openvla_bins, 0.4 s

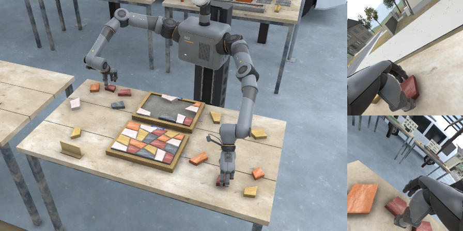R -400 -207 2123, 0 78 62, 34 -58 74, 64, tips 17 6 124, 27 87 125, 6 87 125, -13 40 66. L 228 287 1544, 1 78 63, 4 -63 78, 54, tips 17 -9 124, 26 -79 125, 6 -81 125, -13 -40 67. Base. Camera 1190, 0 -78 -63

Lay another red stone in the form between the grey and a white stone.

128 128 128 128 128 128 171 128 128 128 128 128 128 128 128 128 128 128 128 126 119 129 128 129 129 98 129 117 126 127 135 127 128 134 126 128 128 124 128 128 128
